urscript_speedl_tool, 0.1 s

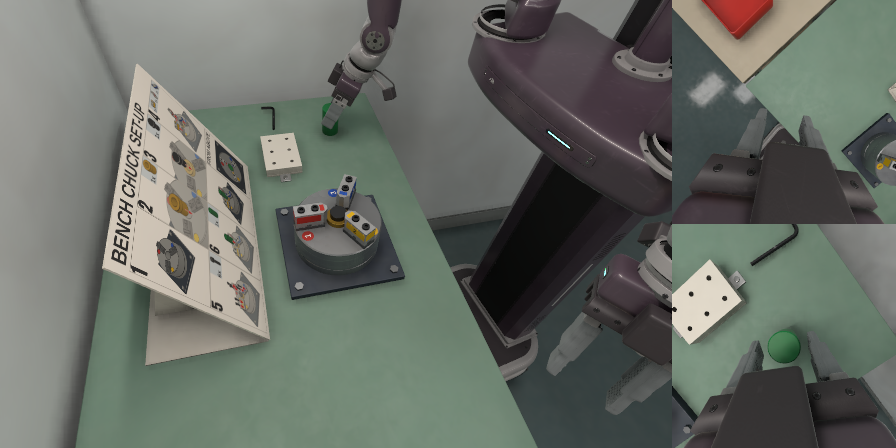R 12 568 811, -38 92 10, 25 0 97, 64. L 267 394 133, -22 94 -27, -78 0 63, 48. Base. Camera 624, 3 77 63, 100 -4 0

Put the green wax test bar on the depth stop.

speedl(in_tool([0.002, 0.006, -0.002, 0.00, 0.00, 0.00]), a=5) # right
rq_move(99) # right
speedl(in_tool([0.000, 0.000, 0.000, 0.00, 0.00, 0.00]), a=5) # left
rq_move(125) # left
set_base([0.000, 0.000, 0.00])
